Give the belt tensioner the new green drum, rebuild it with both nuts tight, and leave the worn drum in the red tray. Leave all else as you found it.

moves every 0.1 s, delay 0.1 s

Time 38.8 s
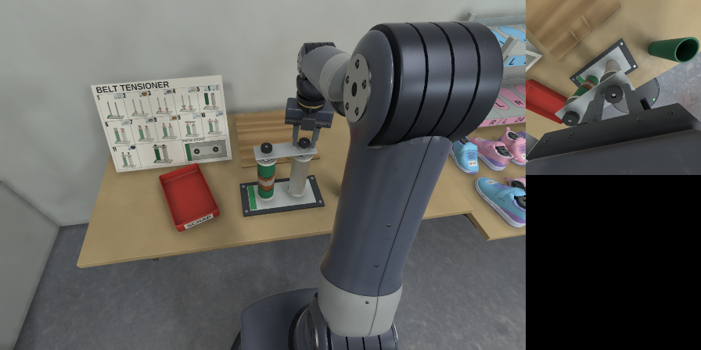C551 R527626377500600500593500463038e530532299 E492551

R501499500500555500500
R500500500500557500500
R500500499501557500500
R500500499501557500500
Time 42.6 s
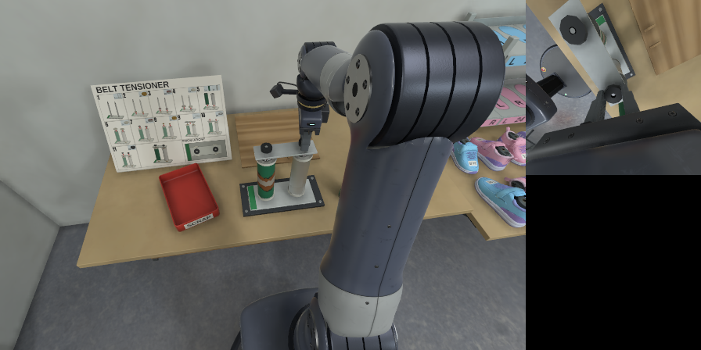C551 R527626377500600500487500599030e530532299 E492551

R500499499499444500500
R500499500500456500500
R501498499500478500500
R501497499
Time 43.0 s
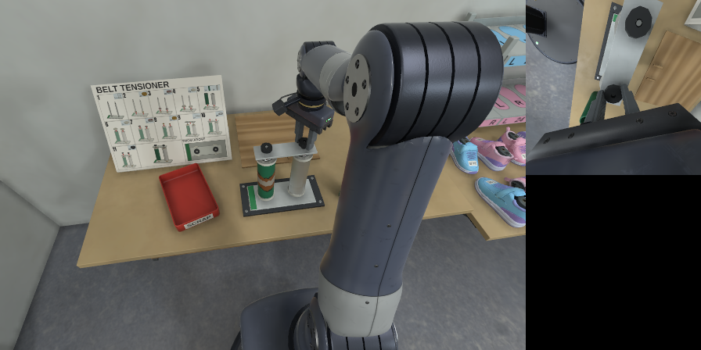C551 R527625377500600500426500568030e530532299 E492551

hold
hold
hold
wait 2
R500489499
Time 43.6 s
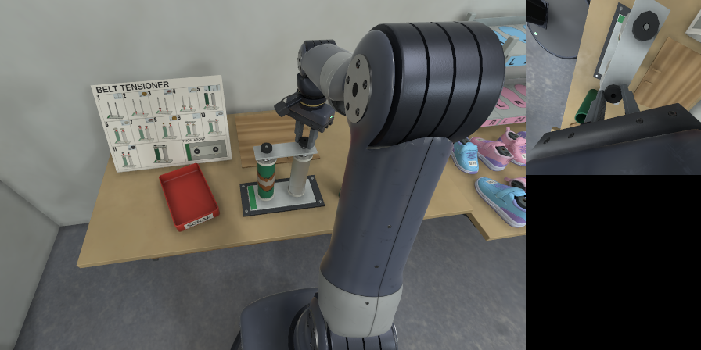C551 R527625377500600500426500567030e530532299 E492551

R501478500
R507472505500501500500
R514473513500502500500
R524488523500503500500
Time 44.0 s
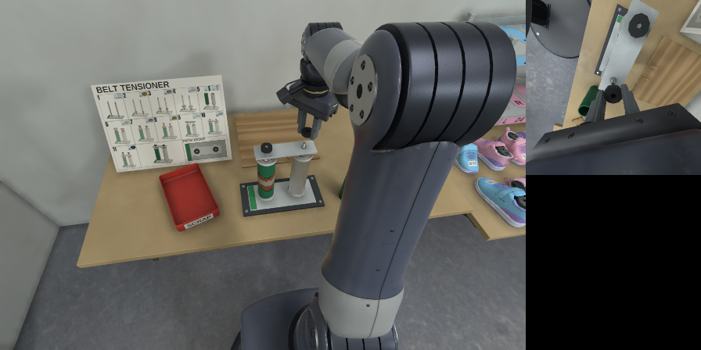C551 R532612379500600500426500568030e533530297 E492551

R532507531500504500500
R534523533500505500500
R532534531501506500500
R528542527501506500500
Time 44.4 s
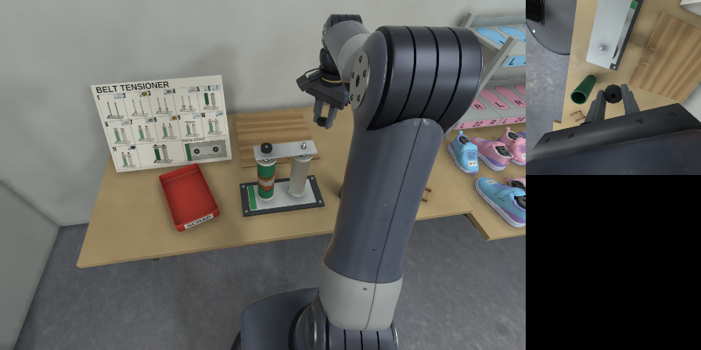C551 R543623393500600500432500573030e536539312 E492551

R524546523501505500500
R521550520500506500500
R517552517501506499500
R513553513501506499500
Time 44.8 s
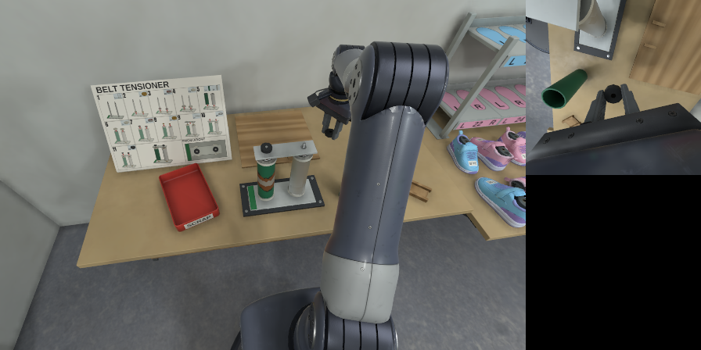C551 R553644402500600500438500579030e541549325 E492551

R511555510501505500500
R508554508501505500500
R506556505500505500500
R504551503500504500500
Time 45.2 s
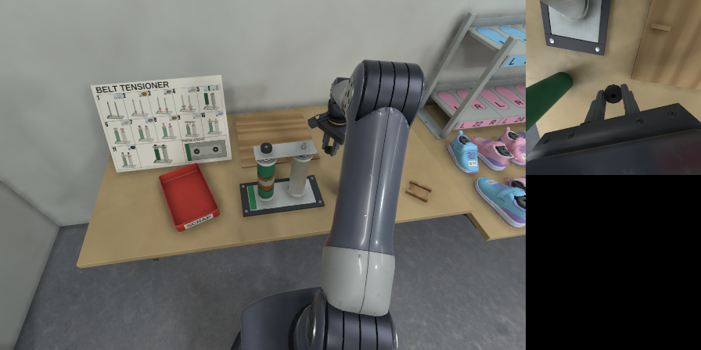C550 R558665410500600500441500581030e548558341 E492551

R502543501501503500500
R500530500
R500515499
R500507499
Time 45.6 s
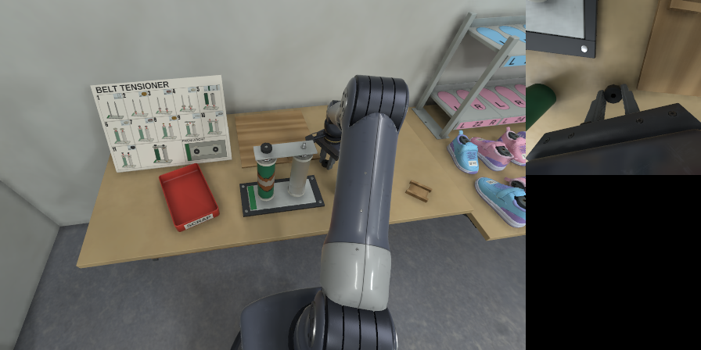C550 R558679411500600500444500583030e549566346 E492551

R500505499
hold
hold
R500500499500500500514
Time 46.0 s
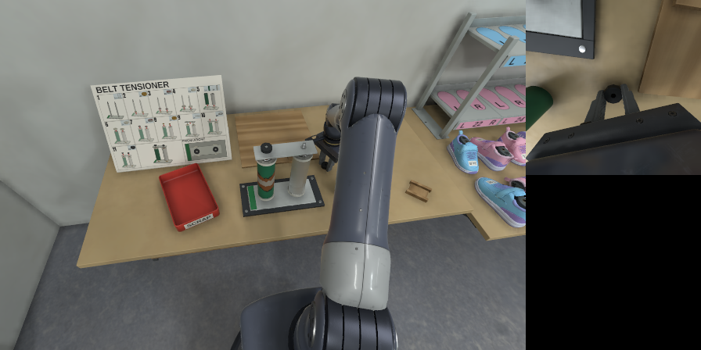C550 R558681411500600500444500583030e549566346 E492551

hold
hold
hold
hold
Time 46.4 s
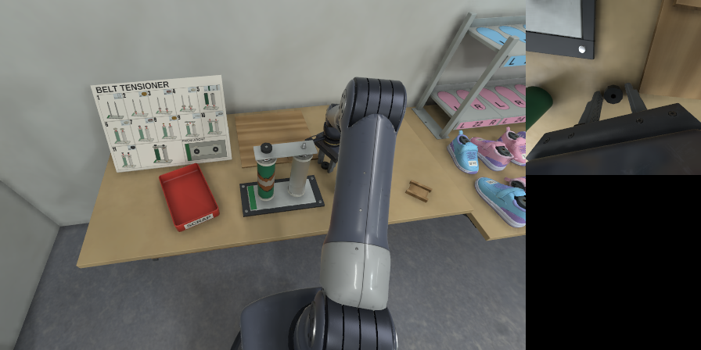C550 R558681411500600500444500583044e549567346 E492551

hold
R500489499
R500477499500502500500
R500464498500513500500
R499455498500526500500
R496449497500537500500
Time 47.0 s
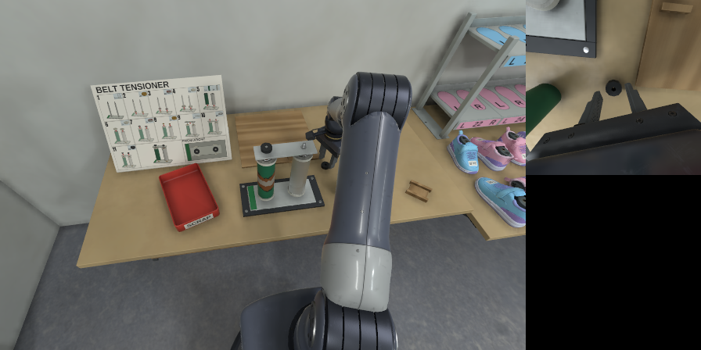C550 R558670411500600500455500589044e548559341 E492551

R494446495500544500500
R491445493500549500500
R489448492500551500500
R485449490500554500500
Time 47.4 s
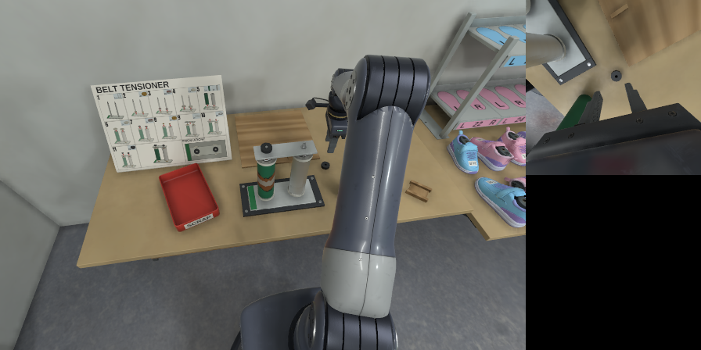C551 R554650404500600500524500597044e541551328 E492551

R481451488500556500500
R478456485500556500500
R475459484500556500500
R472463481500556500500
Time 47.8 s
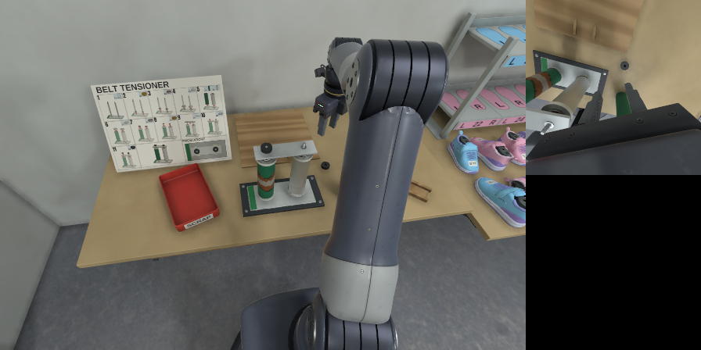C551 R545630399500600500588500548044e536542317 E492551

R468468479500556500500
R463472476500557500500
R460477475500556500500
R457484473500555500500
